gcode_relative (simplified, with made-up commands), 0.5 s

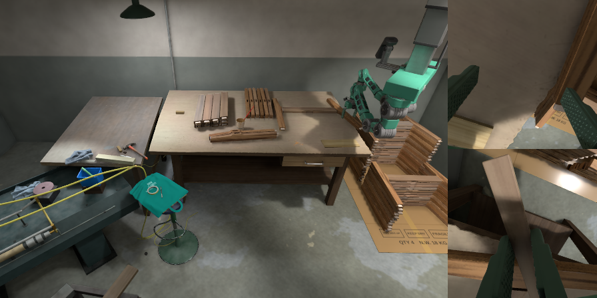R 430 -522 925, 0 0 -100, -97 22 0, 20. L 350 -149 917, 0 0 -100, -58 -81 0, 104. Base. Camera -227 2105 2122, 53 -59 -60, -74 -67 0

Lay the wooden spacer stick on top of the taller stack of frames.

T1 G91 G1 X-60.0 Y-35.2 Z-24.5 A-0.1 B-0.2 C15.6 S0.2
M100 (base) -0.1 -0.4 0.0
